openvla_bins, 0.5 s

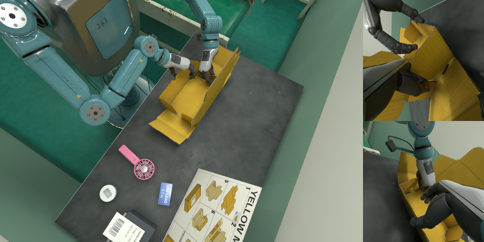R 8 -202 819, 13 34 93, 99 5 -16, 54, tips 17 11 124, 21 79 125, 4 79 125. L 140 -192 859, 44 55 70, 51 -80 31, 0, tips 14 -42 124, 21 -54 125, 4 -54 125. Base. Camera 1581, 4 -33 -94

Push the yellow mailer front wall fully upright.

151 147 121 126 139 159 97 127 130 127 128 128 128 128 128 128 128 128 128 128 128 128 0 128 128 128 128 128 128 128 128 128 128 128 128
